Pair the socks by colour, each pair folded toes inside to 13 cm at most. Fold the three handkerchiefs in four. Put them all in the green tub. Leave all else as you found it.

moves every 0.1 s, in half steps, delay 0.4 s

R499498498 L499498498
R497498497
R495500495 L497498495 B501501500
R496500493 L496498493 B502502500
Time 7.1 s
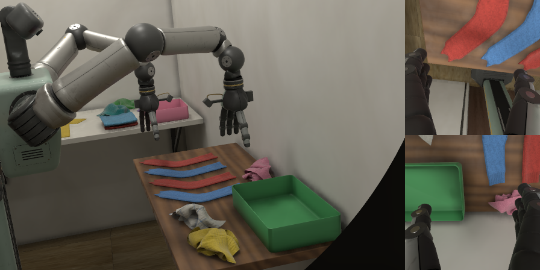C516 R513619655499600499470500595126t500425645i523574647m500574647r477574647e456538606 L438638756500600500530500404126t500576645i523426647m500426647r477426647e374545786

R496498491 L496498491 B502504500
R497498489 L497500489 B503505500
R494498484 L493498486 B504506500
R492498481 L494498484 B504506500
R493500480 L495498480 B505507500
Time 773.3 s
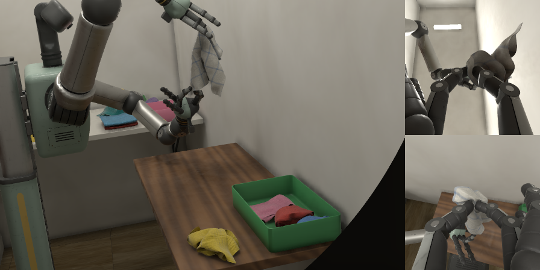C516 R493540704563567539549505413000t500493645i523578645m500511646r477578645e433512607 L481592705525431433594500535000t500508646i523404635m500494648r477408638e415619809

R504502476503496505500 L496490507515500506500
R505502472504496507500 L498490508517500506500
R507504473504498507500 L498488508519500507500i500502501
R508506471504498509500 L497488510523500508500i500503501
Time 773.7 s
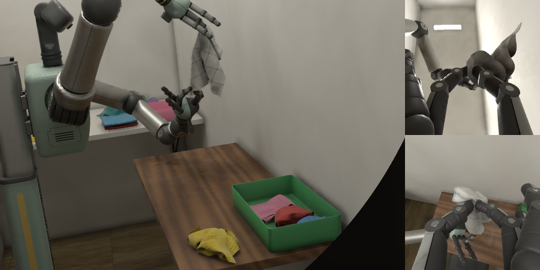C516 R493540704563567539549505413000t500493645i523578645m500511646r477578645e433513606 L481591706526432431594500535000t500508646i523412641m500494648r477411640e414617811

R508508469504496509500 L497486512523500508500e484438537
R508510469504496509500 L497486512525500508500i500503501
R509512467504496509500 L497486510527500509500i500504502
R509516467504496509500e503524474 L499486512527500509500i500504502
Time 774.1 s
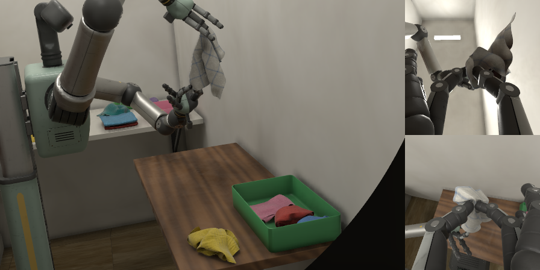C516 R495541698558569543551510414000t500493645i523578645m500511646r477578645e435517600 L481590707529443423594500535000t500508646i523416642m500494648r477412641e411607819

R508518469506496510500e503524474 L499486512528502511500
R506518470505496512500 L499484512530502512500
R508520471505494512500 L499484512530500512500
R507522473505494512500 L501486513530500510500
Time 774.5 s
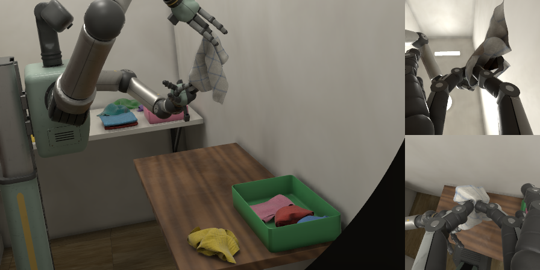C516 R497544691551572547552517416000t500493645i523578645m500511646r477578645e435522594 L481588710532460414593499535000t500508646i523420644m500494648r477413641e407594826

R507526475505496514500 L501486513532500510500
R508530477502498517500 L501486513534500513500
R507534479499496518500 L501486513534498513500e484428500
R507540479499496520500 L500486515534498511500
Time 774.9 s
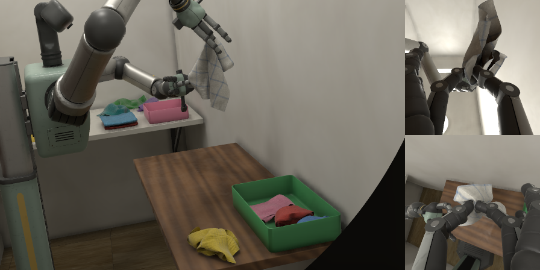C516 R499549685543574551554525419000t500493645i523578645m500511646r477578645e437529588 L482585712535483408594500535000t500508646i523422645m500494648r477413641e401580831

R507546479501498521500 L501486513536500511500
R509550482501498519500 L503486513536500511500
R508554484501496519500 L503486511536498511500
R508554486499496518500 L501488511536498513500
